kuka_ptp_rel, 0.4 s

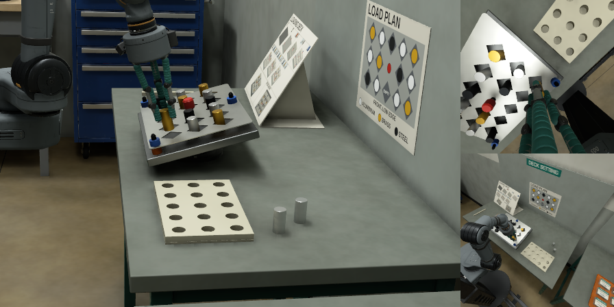R joints 65 -89 -5 132 -22 46 25, 401 -57 965, 26 0 -97, -12 -99 -3, 25. Torso joints 696. Base. Camera 224 -1792 1483, 18 93 -33, 98 -18 5

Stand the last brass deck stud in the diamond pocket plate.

PTP_REL {A1 -0.02, A2 0.05, A3 0.19, A4 0.17, A5 0.07, A6 -0.42, A7 0.17}
GRIP(14.5)
